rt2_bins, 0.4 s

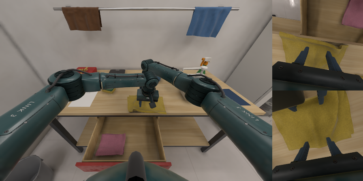R 607 -67 798, -3 0 -100, 8 100 -1, 55. L 498 -60 799, 18 1 -98, 8 100 2, 55. Base. Head 0 38. Camera 115 0 1212, 79 0 -62, 0 -100 0

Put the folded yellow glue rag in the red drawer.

0 129 127 113 128 128 128 127 128 126 113 128 126 128 127 128 128 128 128 128
